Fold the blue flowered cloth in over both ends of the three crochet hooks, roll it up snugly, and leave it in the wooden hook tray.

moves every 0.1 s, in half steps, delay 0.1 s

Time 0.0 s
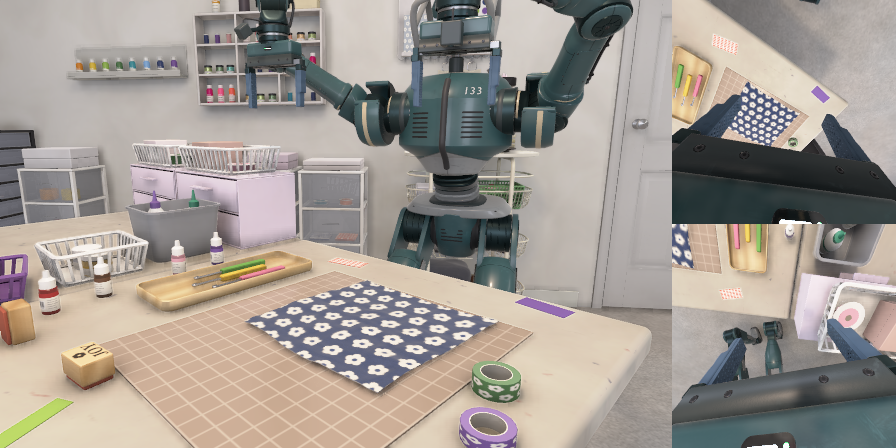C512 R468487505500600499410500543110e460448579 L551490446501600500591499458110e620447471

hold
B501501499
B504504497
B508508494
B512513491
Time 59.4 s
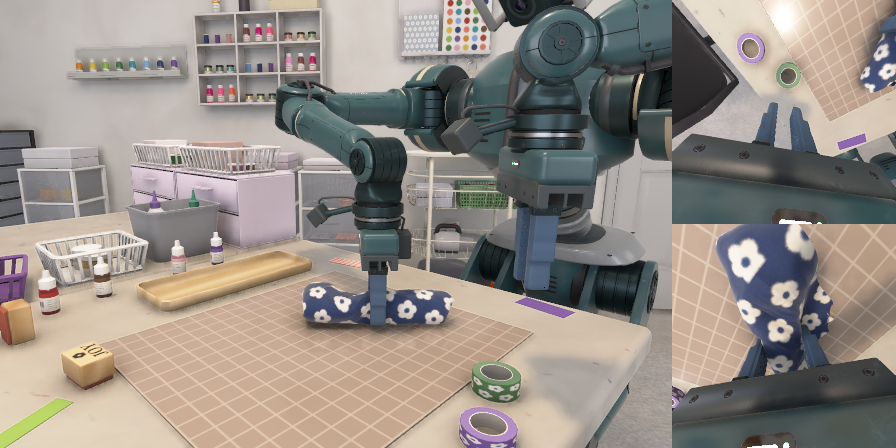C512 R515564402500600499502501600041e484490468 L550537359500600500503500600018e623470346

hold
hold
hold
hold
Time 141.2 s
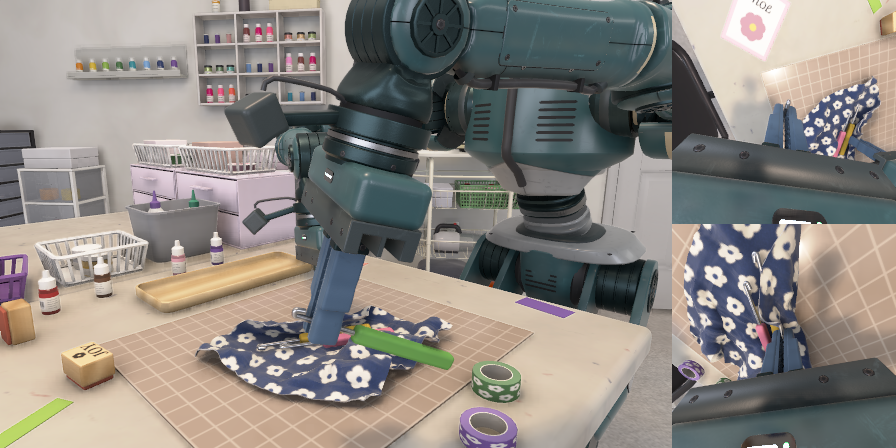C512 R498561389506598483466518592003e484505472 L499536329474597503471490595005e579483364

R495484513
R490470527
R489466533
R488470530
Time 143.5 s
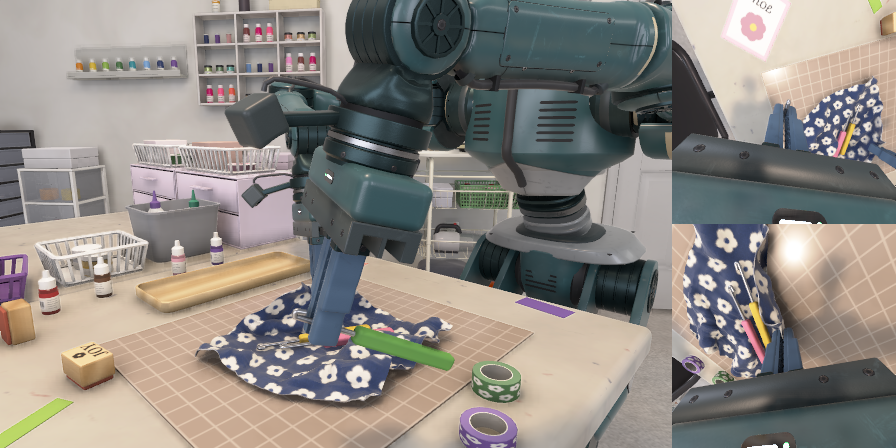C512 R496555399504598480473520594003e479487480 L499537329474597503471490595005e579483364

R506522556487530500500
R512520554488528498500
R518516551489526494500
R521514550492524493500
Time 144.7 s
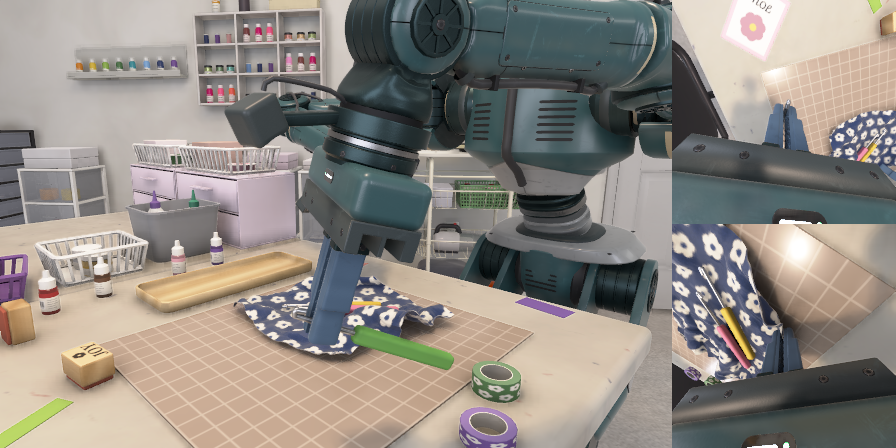C512 R507563432499594466508534594003e476491516 L499536329474597503471490595005e579483364

hold
R500500500
hold
R500500500498500499511
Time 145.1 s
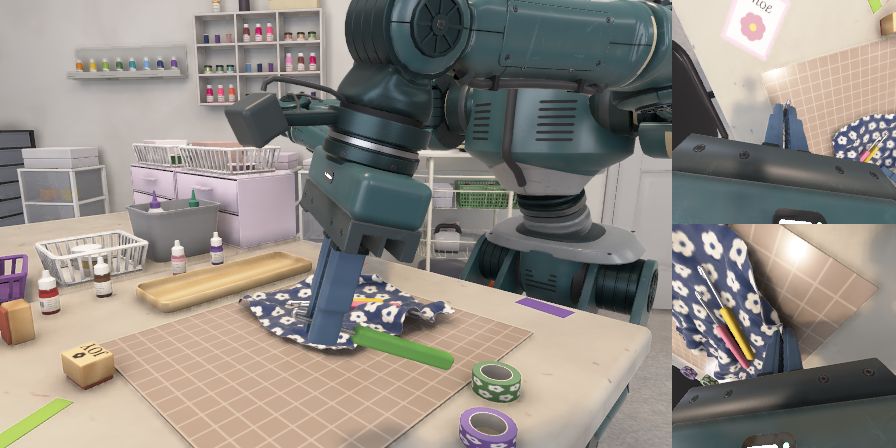C512 R508563434499594466508534594003e477492518 L499536329474597503471490595005e579483364

R500500500
hold
hold
R500498500500500500508
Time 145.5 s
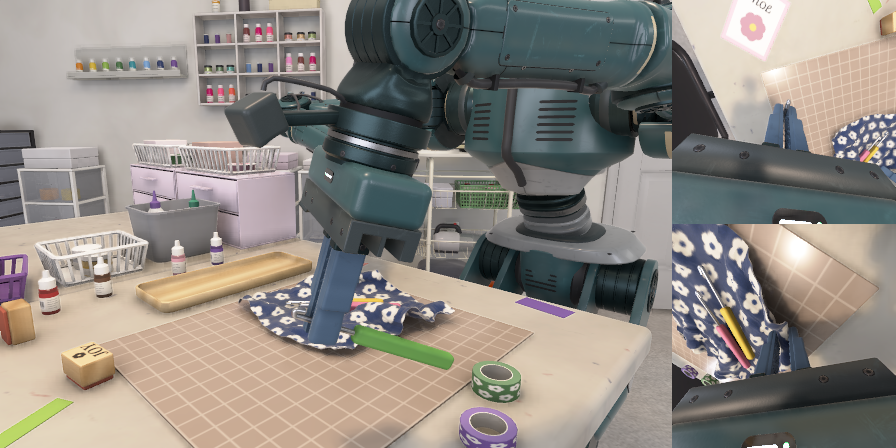C512 R508563434499594465508535593014e477492519 L499536329474597503471490595005e579483364

R500494500
R498486499
R497464496502500501500
R496446491506500501504
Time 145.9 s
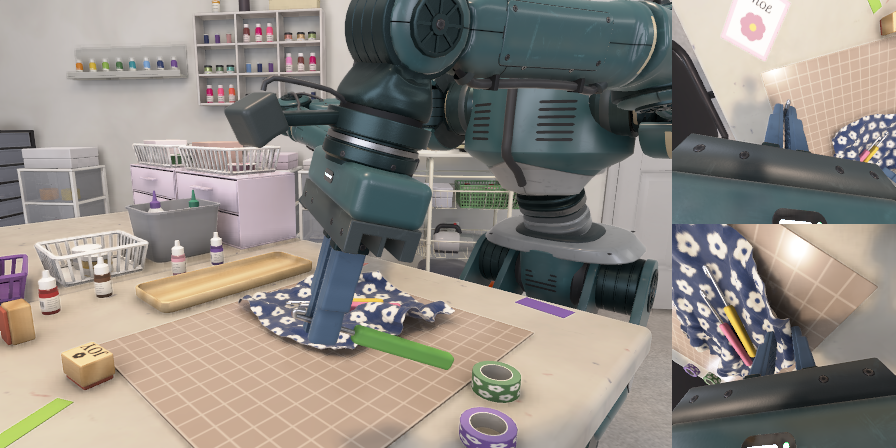C512 R508561434499594466508534594022e477491519 L499536329474597503471490595005e579483364

R483460468515498501500e492466448 Le500502500
R469484444527496501500
R464498433534494500500
R466506432534494500500
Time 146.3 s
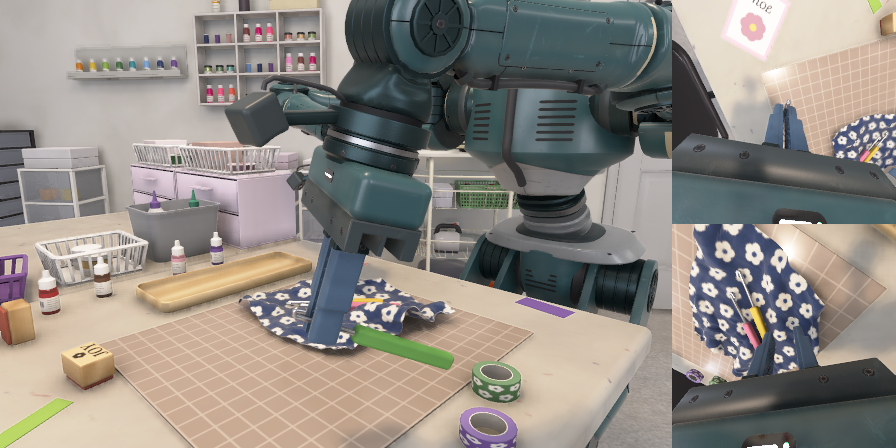C512 R503553426499598480506520598026e476485508 L499536329475597503471490595005e579484364

R471508444528496499500
R477506458521498500500
R487502477511498501500
hold
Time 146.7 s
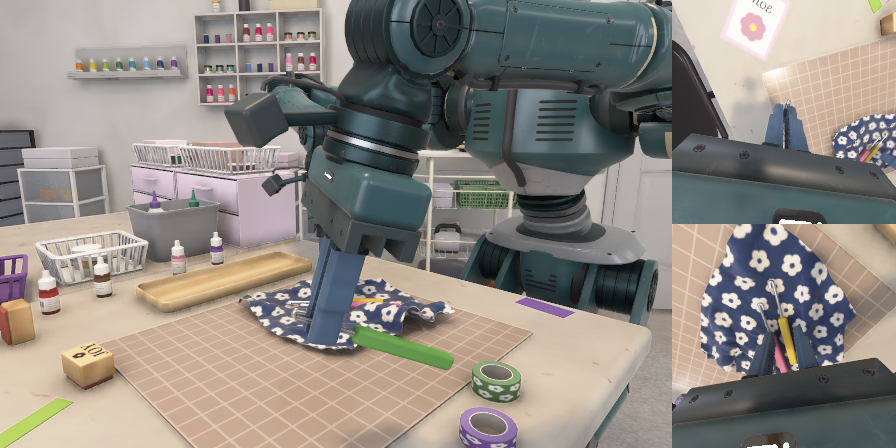C512 R497555414500600499504501600026e477484487 L499536329475597503471490595005e579484364

hold
hold
R496514503500500500495
R497528505
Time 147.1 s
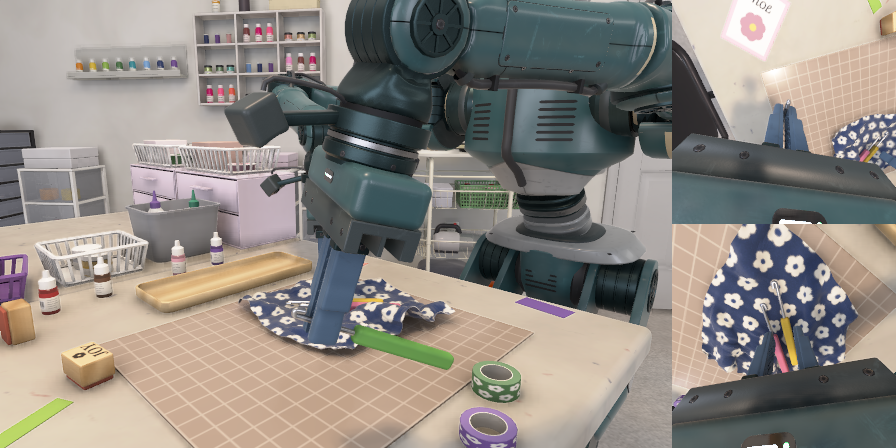C512 R497555414500600500503500600026e478484485 L499536329474597503471490595005e579484364

R498532504
R499528502
R500524500
R500522500
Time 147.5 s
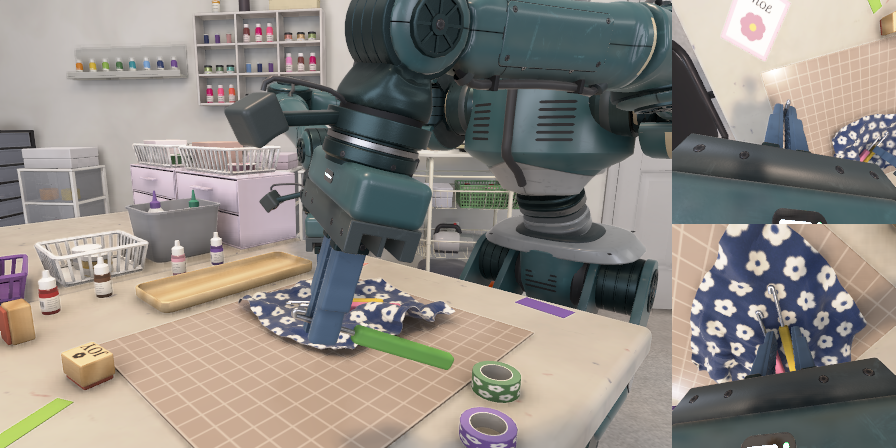C512 R497561415500600500503500600021e478487485 L499536329474597503471490595005e579484364

R500514500
hold
hold
R500506500500500500488
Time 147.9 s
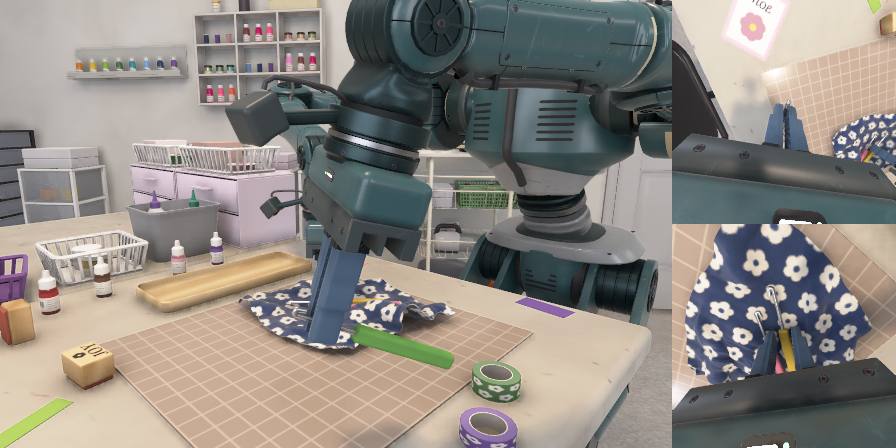C512 R496563415500600500503500600021e478488485 L499536330474597503471490595005e579484364

hold
R501506503
hold
hold
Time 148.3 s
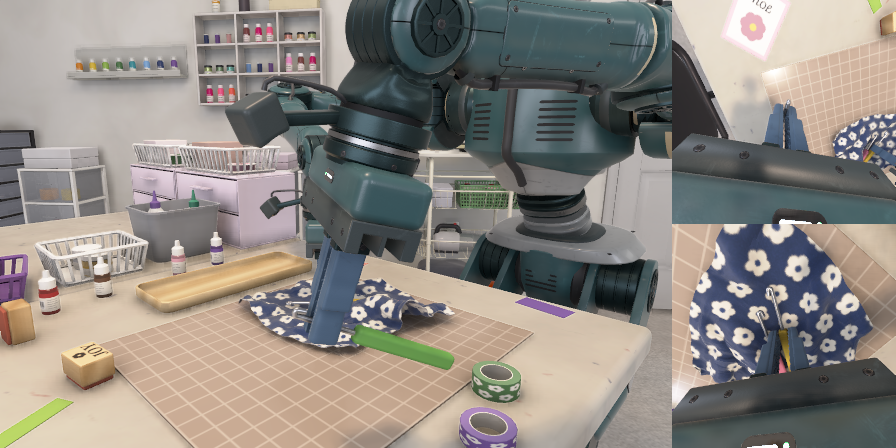C512 R496563415500600499503501600013e478488485 L499536329474597503471490595005e579484364

R501506503
R507502504
R518496505503498499500
R526496503501496498500
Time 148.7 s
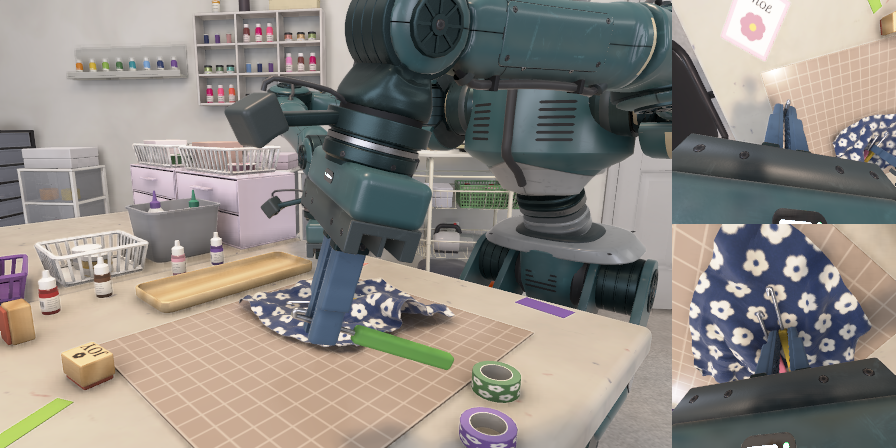C512 R497563415500600499503501600013e478488485 L499537329475597503471490595005e579484364

R524502502500494500500
R517506502
R509504500
hold
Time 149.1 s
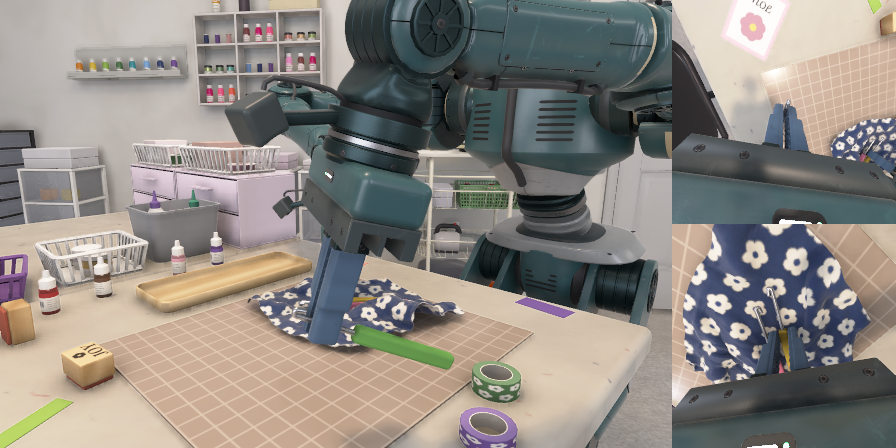C512 R502563415500600500500500600013e478488484 L499536329474597503471490595005e579484364

hold
hold
hold
hold
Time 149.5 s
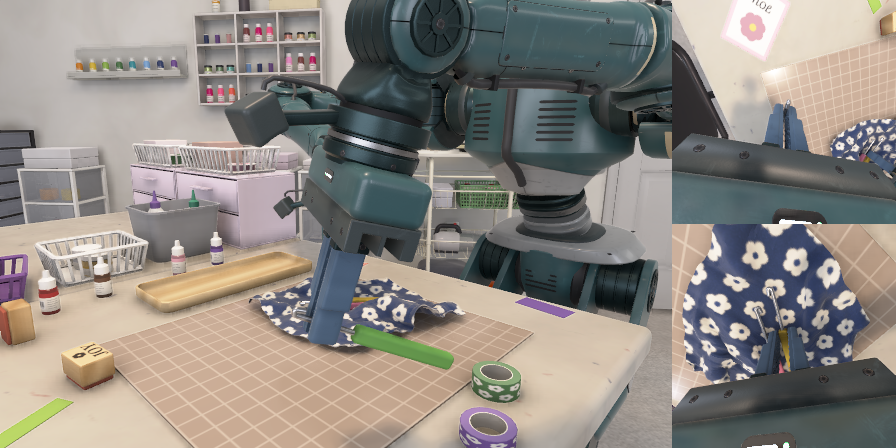C512 R502563415500600500500500600013e478488484 L499536330474597503471490595005e579484364

hold
hold
hold
hold
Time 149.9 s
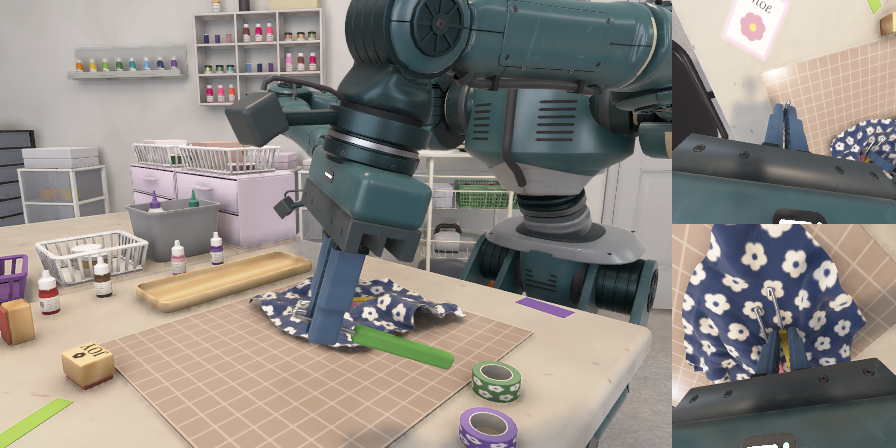C512 R502563415500600500500500600013e478488484 L499536330474597503471490595005e579484364

hold
hold
hold
hold
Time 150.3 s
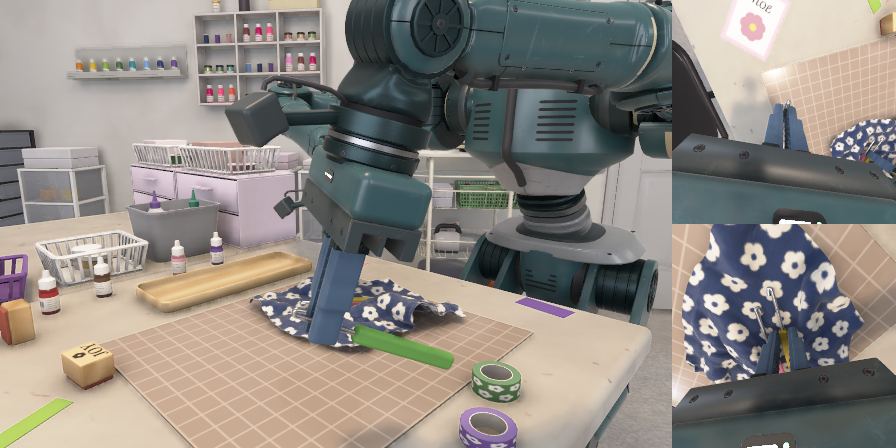C512 R502563415500600500500500600013e478488484 L499536330474597503471490595005e579484364

hold
hold
hold
hold
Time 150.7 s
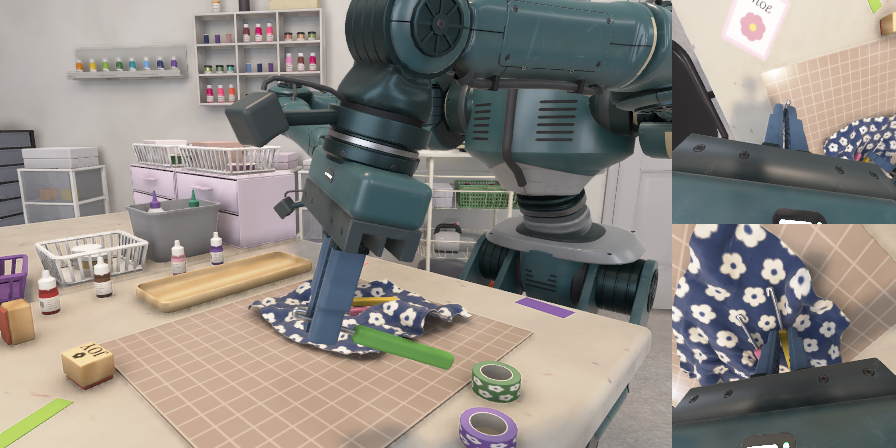C512 R502563415500600500500500600013e478488484 L499536329474597503471490595005e579484364

hold
hold
hold
hold
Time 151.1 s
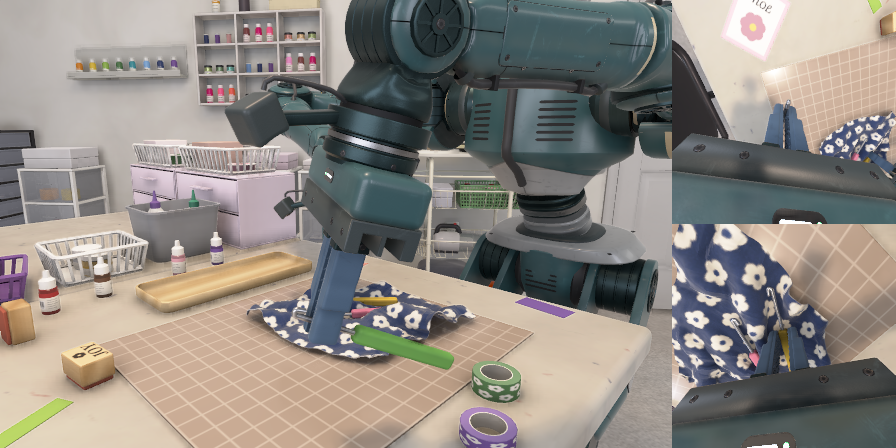C512 R502563415500600500500500600013e478488484 L499536329474597503471490595005e579484364

hold
hold
hold
hold
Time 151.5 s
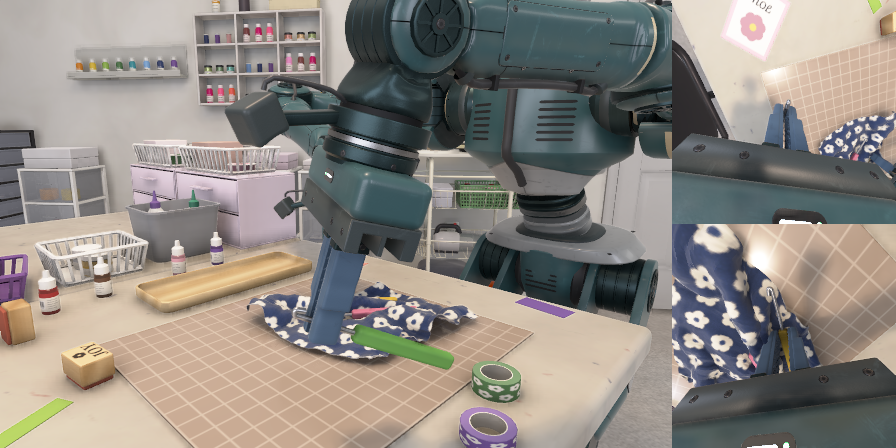C512 R502563415500600500500500600013e478488484 L499536329474597503471490595005e579484364

hold
hold
hold
R498484499
R498466499
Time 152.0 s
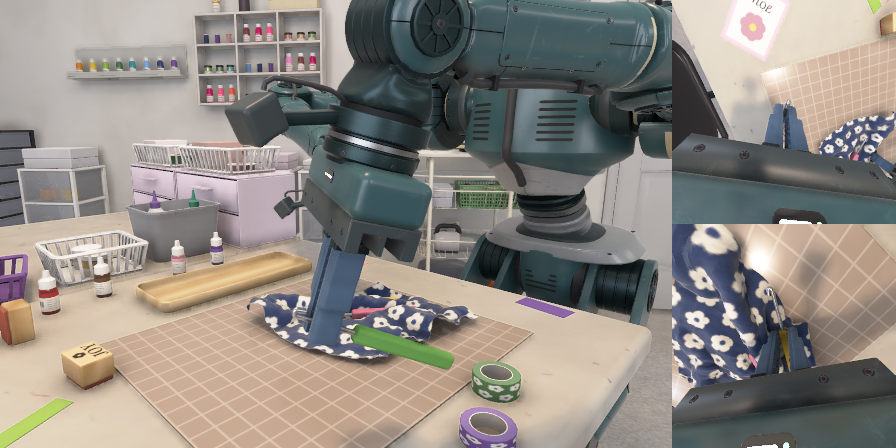C512 R502563415500600500500500600013e478488484 L499536329474597503471490595005e579484364

R500458500e500472504
R500464500
R500478500
hold
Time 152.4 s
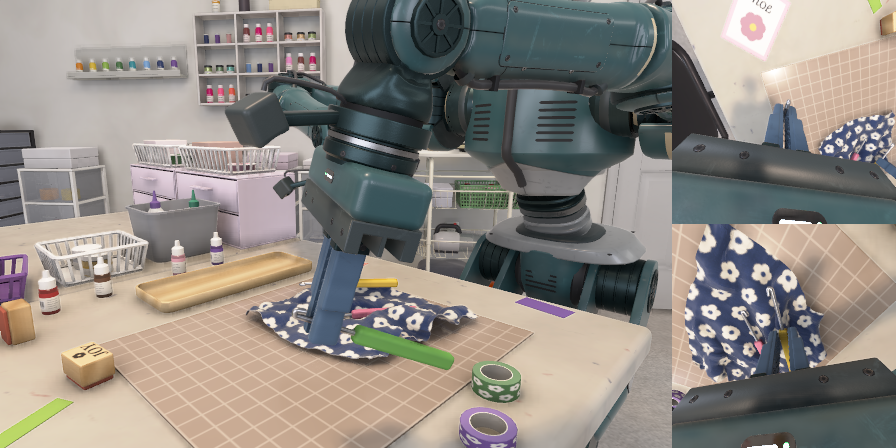C512 R502555415500600500500500600013e478484485 L499536329474597503471490595005e579484364

hold
hold
R516504495500488500500
R532510492500480500500
R526518494500484500500
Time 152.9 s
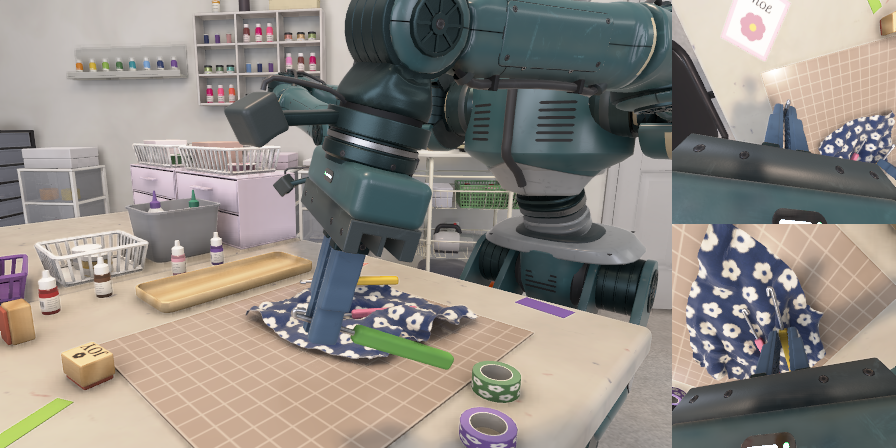C512 R503555415500600500496500600013e478483484 L499536330474597503471490595005e579484364

R511528497500492500500
R503532499
R502530501500500500510
R500518500500500500507
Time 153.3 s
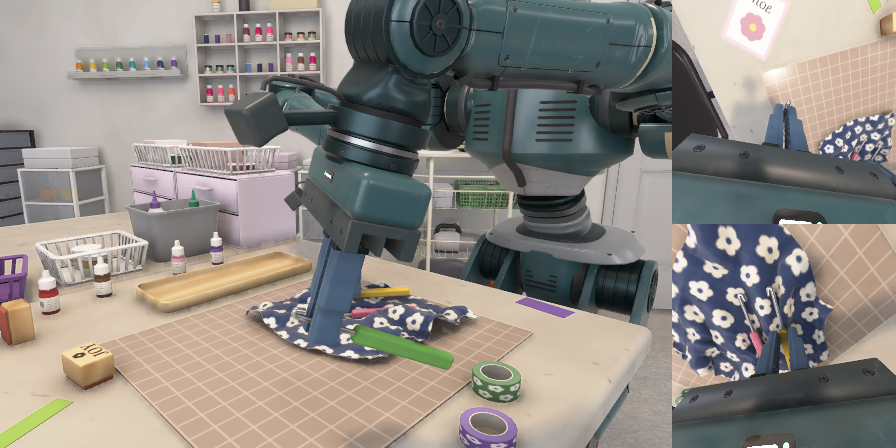C512 R507560414500600500488500599013e479486481 L499536329474597503471490595005e579484364

hold
hold
hold
hold
R500498500 L500500504
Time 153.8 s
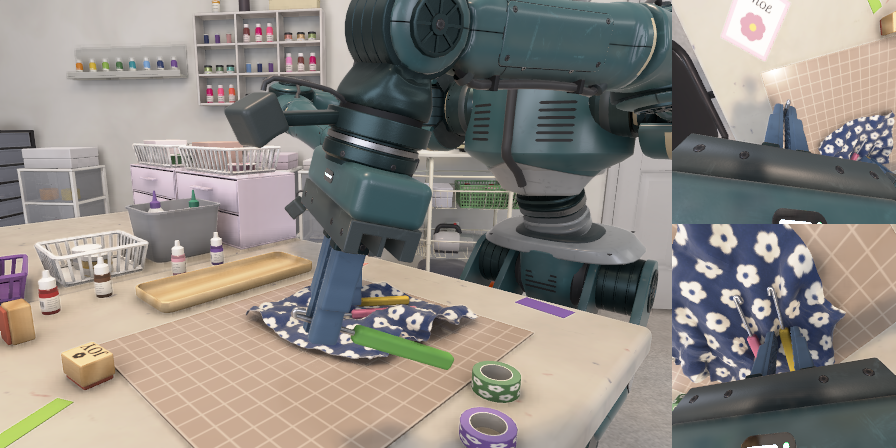C512 R507563414500600500488500599020e479487481 L499536329474597503471490595005e579484364

R500486500 L499504531501504498500
R500470500 L498508563502506496500e522482480
R496450500 L495512588502508492500e516482491
R485438503500500500540 L495514602502508492500
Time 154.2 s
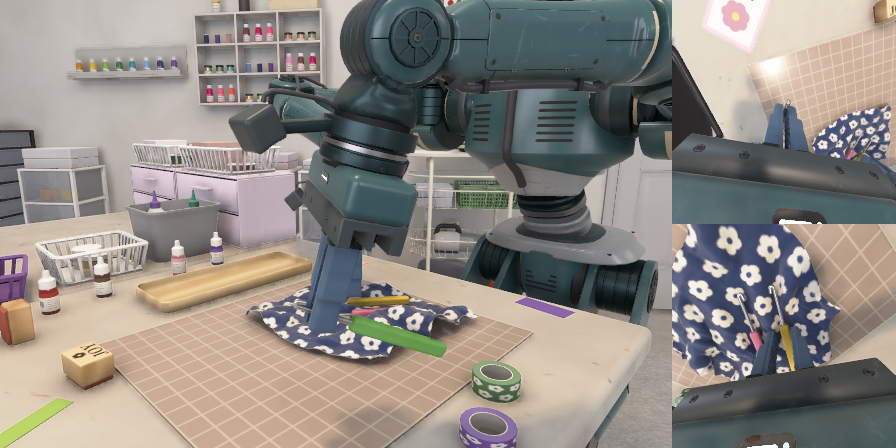C512 R507558414500600500488500599020e479486481 L498538339477597504473490596005e582482362

R454446509499504497540 L496516605502510492500
R423462517500506496540 L496516605503510490500
R404474521500506496539 L495516606503510490500
R399484523500506496500 L495516606503510490500
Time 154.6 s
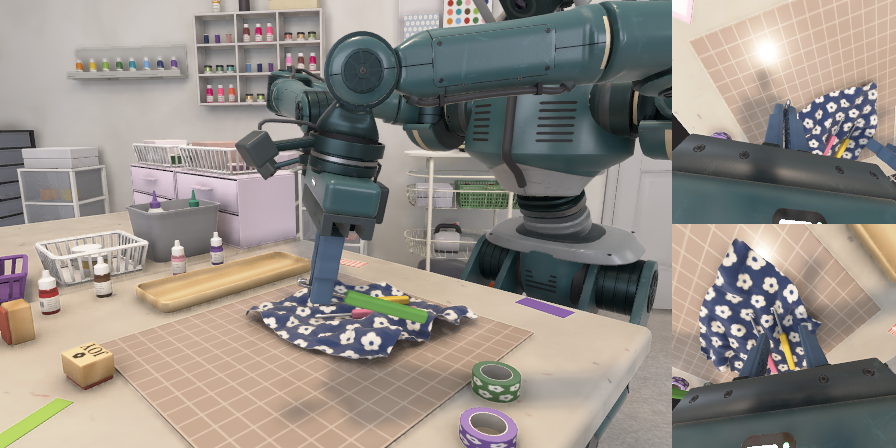C512 R494547417502600500491501600044e477481488 L497542362484598507480490597005e581480362

R397486522500508496500e495498534 L496516605502508492500
R397486522500508496500e497496526 L497518607502508492500
R398486520500506496500e499500515 L497518603502508492500
R400488521502506496500e500500504 L497522594504508493500
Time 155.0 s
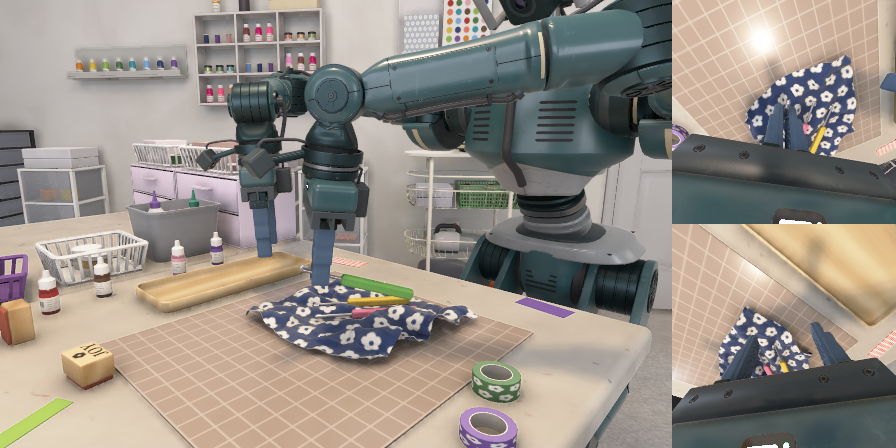C512 R472544422506600499497501600070e476481496 L497545386491599509485490598005e576479367

R400488521502508496500 L498524583503506495500
R403486520500508496500 L500526571
R421490516 L501526557
R444492511500504500500 L501524544
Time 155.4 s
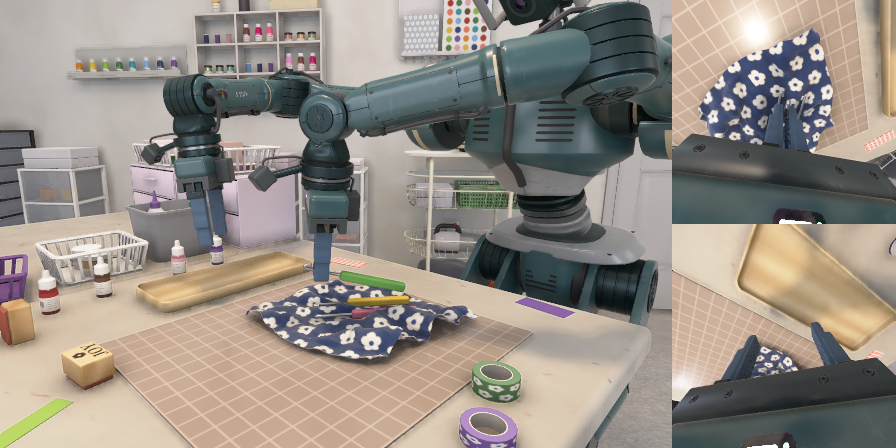C512 R450541427510599499502501600070e476482495 L496551403494599510488489599005e570481374

R471496507 L500516525
hold
R498500499 L500500500
R499500497500500500500
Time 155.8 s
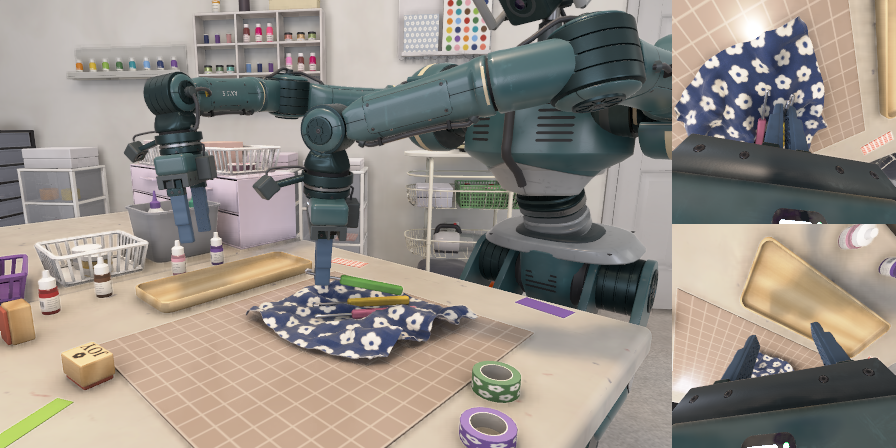C512 R445540428510599499504501600070e476482493 L496554408494599510488489599005e568483376

hold
hold
L510518499496500486500
L517534498490500476500
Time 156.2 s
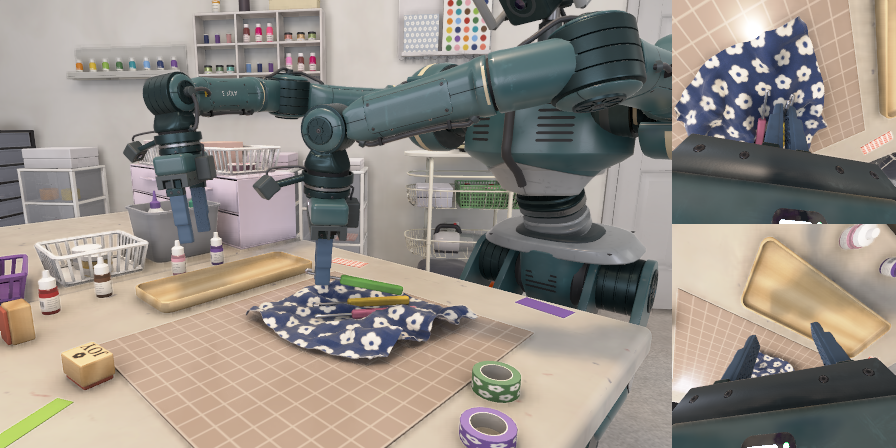C512 R445540427510599499503501600070e476482493 L497554407495599510488490599005e568483376

R499500502 L513536500492500482500
L507532499496500491500
L503530499
L500526500498500499510
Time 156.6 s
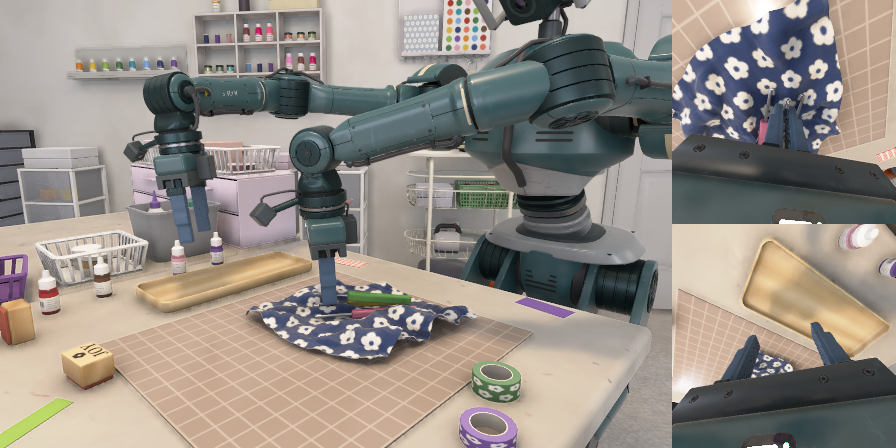C512 R445540428510599499503501600070e476482493 L499562407507600505487496599005e565487382

L500516500
hold
hold
hold
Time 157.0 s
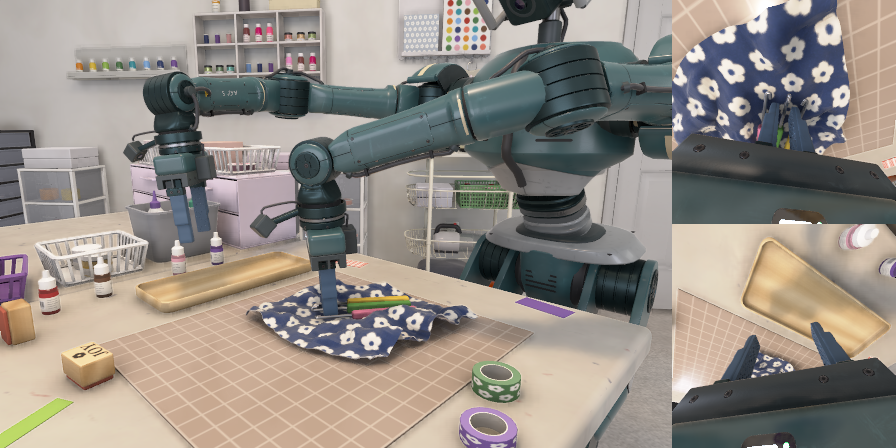C512 R445540428510599499503501600070e476482493 L499565407507600504487496599015e564489383

hold
L500498500
L500486500
L500472500
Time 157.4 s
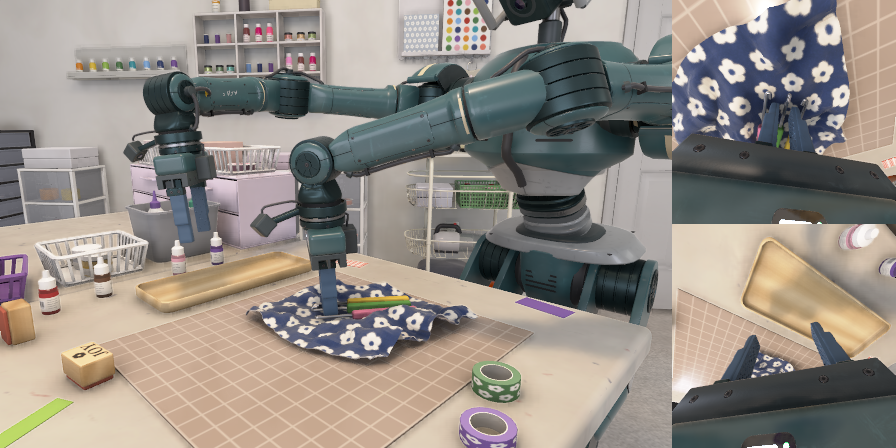C512 R445540428510599499503501600070e476482493 L499564407507600504487496599015e564489383

L503452499500498500500
L508440498500492500529
L522452494500480500500
L536472492500470500500
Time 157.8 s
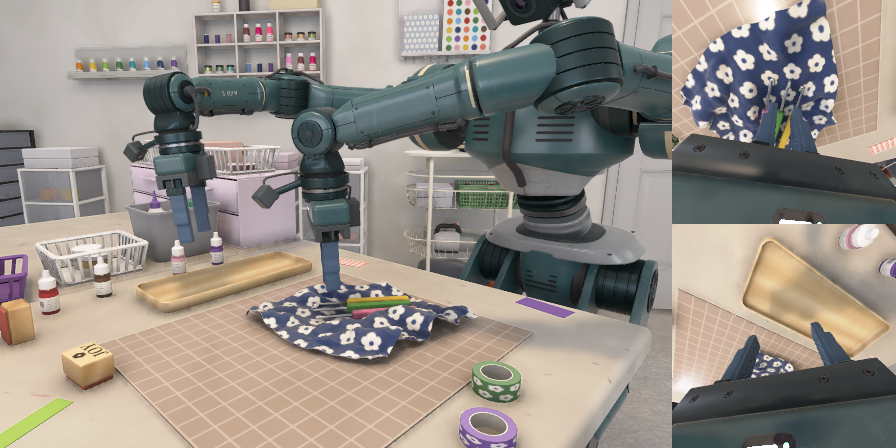C512 R445540428510599499503501600070e476482493 L501553407506600505483497598023e566483380

L543488492498464499500
R505500496 L543498492498464499500
R521502477501506503500 L543502492497464501500e530472470
R543502458501512503500 L543502492497464501500
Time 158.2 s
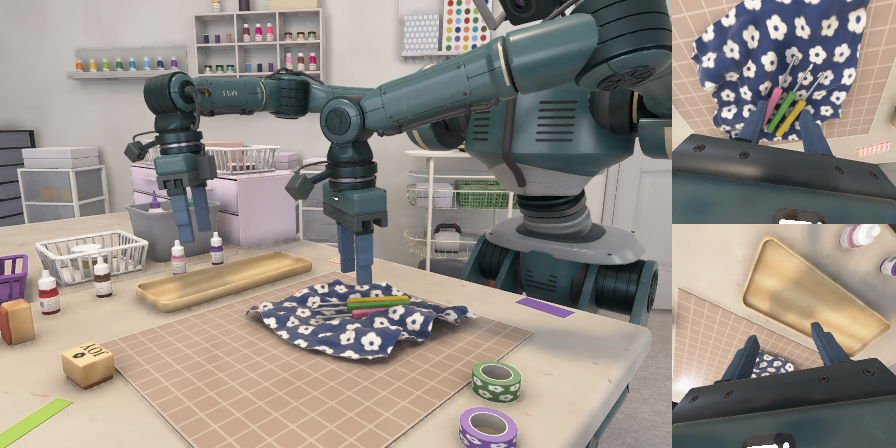C512 R446540427510599499504501600070e476482493 L510551405505600505457498590044e572477372

R560500444502516505500 L543502491498464499500
R567502434502518505500 L541502491498464499500
R572502430502518505500 L541502491498464499500
R574502431502520505500 L543502492500464500500
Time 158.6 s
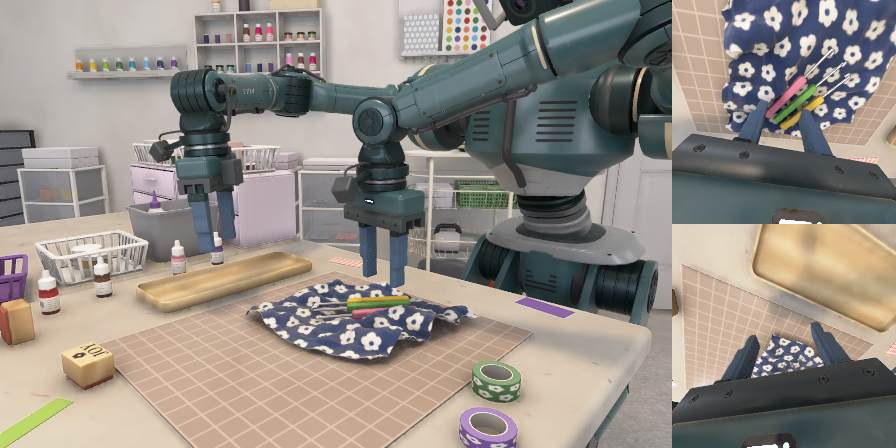C512 R459541414506600499517500599070e478481487 L520552403503600504434499575044e579472367

R574502431499520506500e518486446 L543502492499464502500
R576504430500520504474e522490442 L543502492497462501500
R575506433502520505500 L541502491498462499500
R575510436500520504500 L541502491498464499500
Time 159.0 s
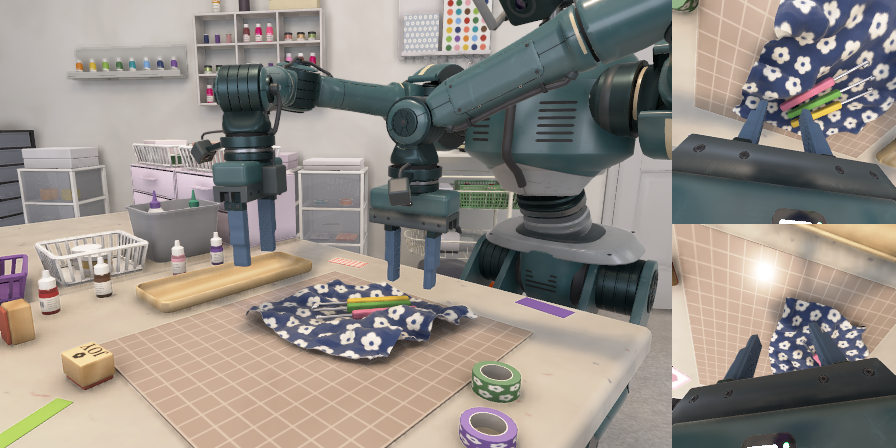C512 R476541398502600500531500595060e482479475 L529552401501600503415499553044e585468362

R580514441499520502500 L543502492498464499500
R584518445500518500500 L545502492498464499500
R585522448500518500500 L544502490498464499500
R587524449500520500500 L542502489498464499500
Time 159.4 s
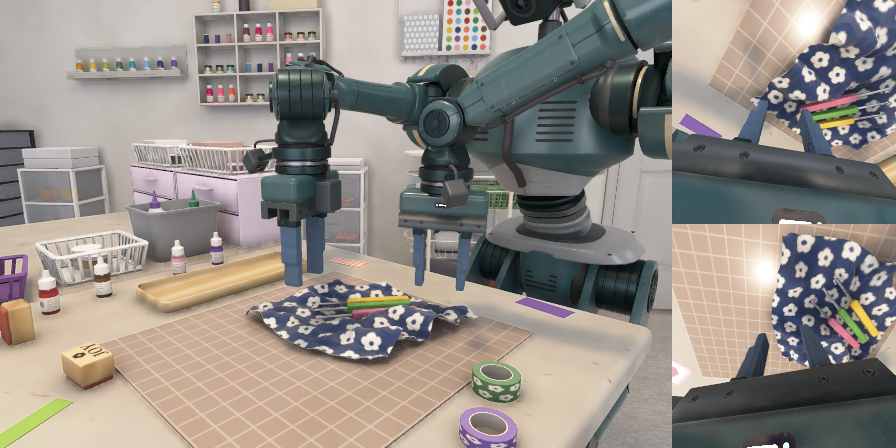C512 R494545385500600500545500589044e488480461 L539553399500600502404500528044e592464359

R585524453500520500500 L541502492497464501500
R581524455500518500500 L538502493497468501500
R565520464499514502500 L523500494500482500500
R546514475499510502500 L507500499500494500500
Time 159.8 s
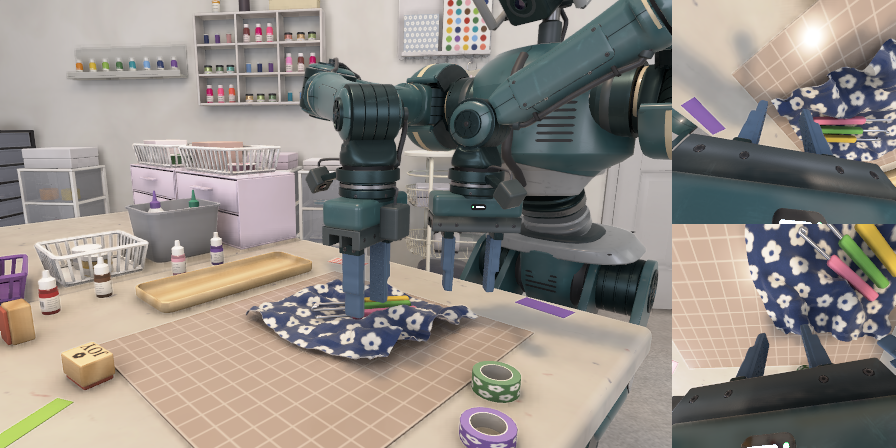C512 R512550375500600500557500582044e498484449 L547553398499600500400499504044e598461357

R524508486 L500500500
hold
hold
hold
R488518501500500500497 L502524508
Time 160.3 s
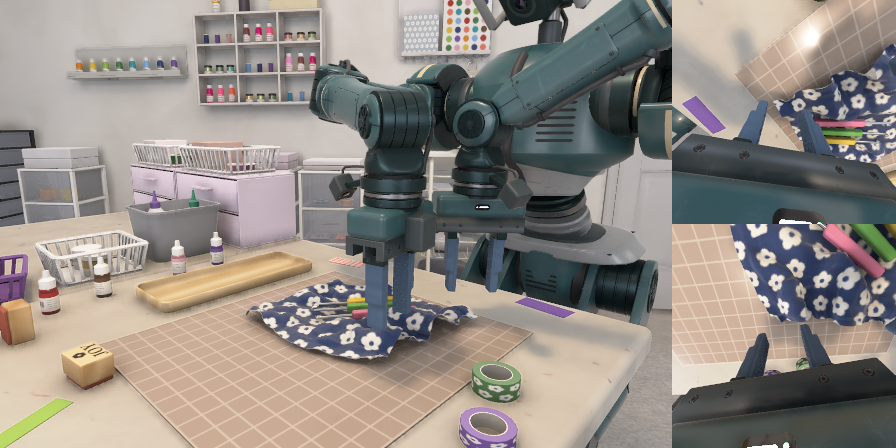C512 R516551372499600500560501580044e502485445 L548553397499600500400499502044e599460356

R478536502500500500497 L505546516
R476542503 L506548514e473520508
R478538502 L502536508e481514506
R487532500 L501532503e485516503
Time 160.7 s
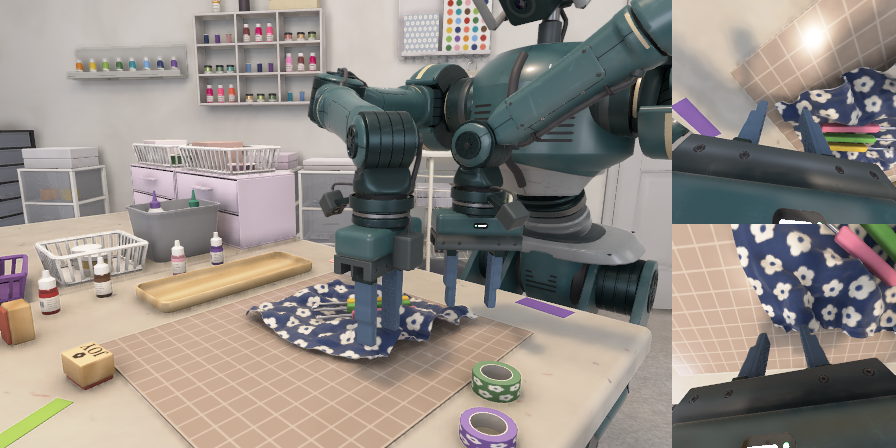C512 R513558373499600500560500580041e502488445 L549560400499600500400499503044e595464357

R494526499 L500528500500500500491
R500522500 L497516501
R502522501500500500494 L493504501500500500486
R503514504 L493502501
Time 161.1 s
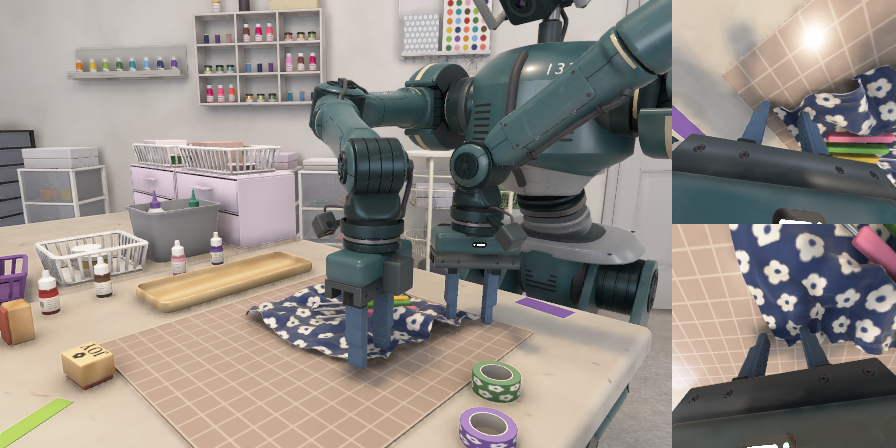C512 R511564373499600500560501580041e502492445 L548566400499600500400499503035e592466358

R503506506500500500488 L493502501501500498492
R503506506 L491502500
R502506505500500500493 L494502499500500500493
R505506507500500500500 L493502501
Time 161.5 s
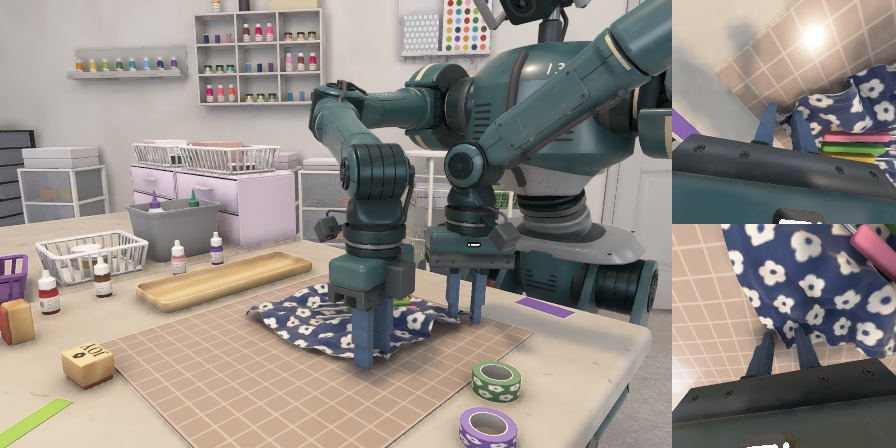C512 R511565373500600500560500580028e501492446 L547566400500600501400500503020e591467358

R503506506500500500492 L493502501500500500495
R504506509500500500500 L491502500
R502506508500500500495 L491502500501500498495
R504506509 L491502500501500498495
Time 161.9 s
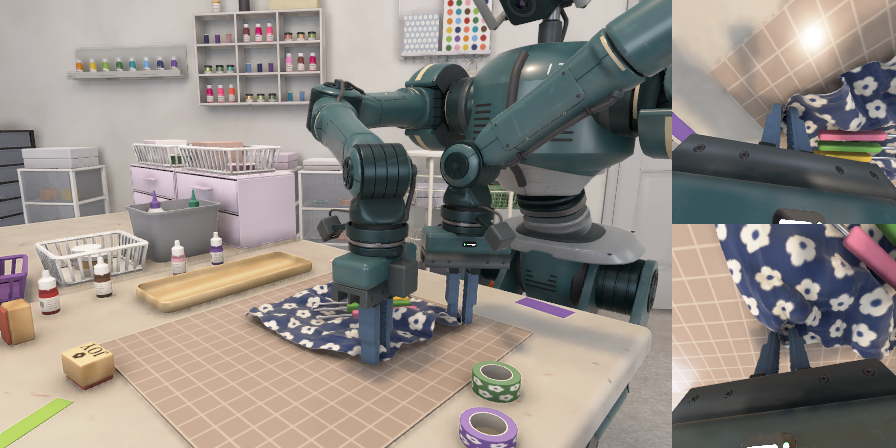C512 R512565375500600499560500580013e500492447 L545566400499600500400499503010e590467358

R503506506500500500495 L491502500
R505506507
R503506506
R503506506
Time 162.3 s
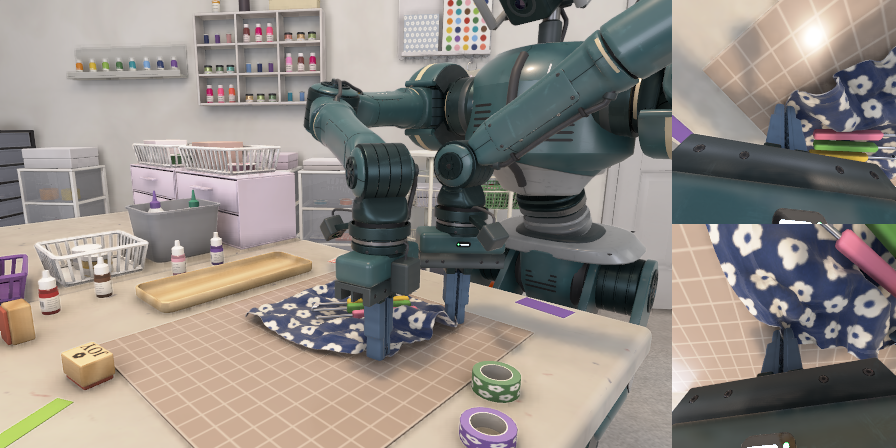C512 R513565376500600499560501580002e499492448 L543566400500600501400500503002e589468359

hold
hold
R499506502502500501500
hold
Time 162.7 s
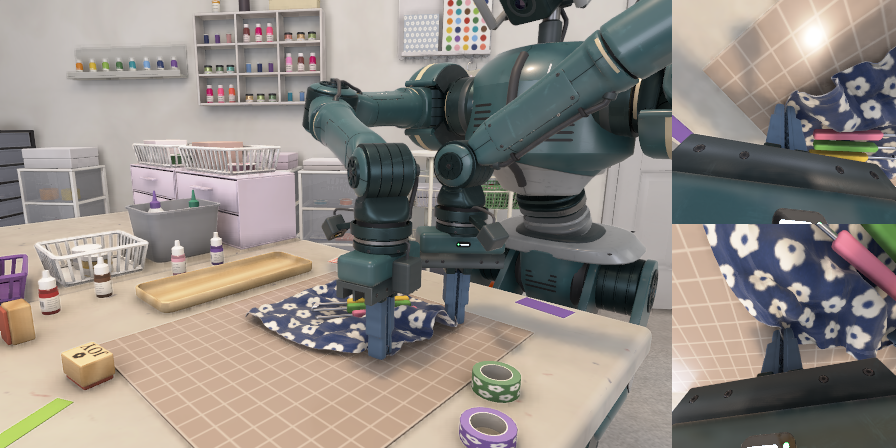C512 R514565377500600499560501580002e499491448 L543566400500600501400500503002e589468359

hold
R492500493 L502500501
R483494484 L505498503
R479494480 L507496504
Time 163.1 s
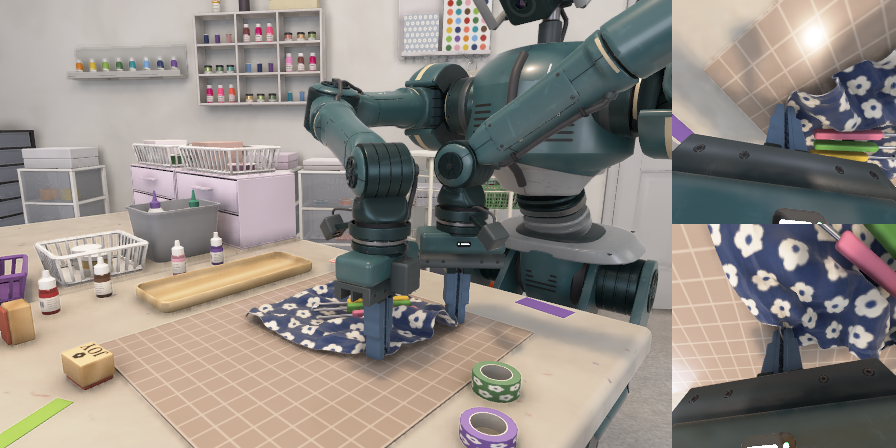C512 R513565376500600500560500580002e499491448 L544566401500600501400500503002e589468359

R480496478 L506494506
R479500475 L504494505
R481500476 L505496503
R490500485 L504498502
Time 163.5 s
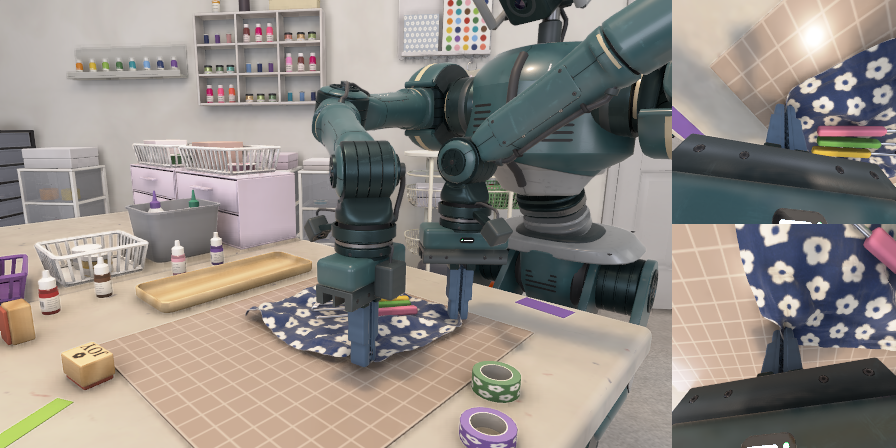C512 R508564371500600500560500580002e503493444 L545565402500600501400500503002e590467359

hold
hold
R493500496499500502512
R490498493499500502518 L502500501501500503500
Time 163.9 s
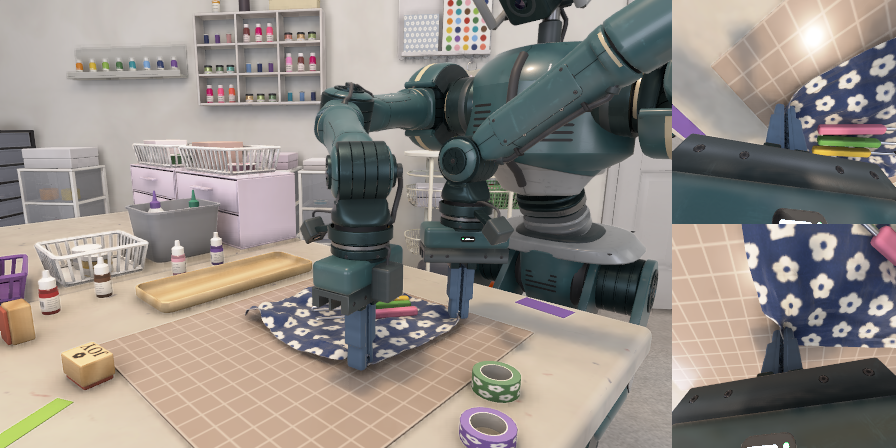C512 R507564369500600500560500580002e505494443 L545564402500600500400500503002e590466359

R492492493 L500500500500500513500
R499482497 L498500499500500525500
R503460504 L500500500502500530500e535506478
R505446512500496500540 L500498500501500532500e542526468
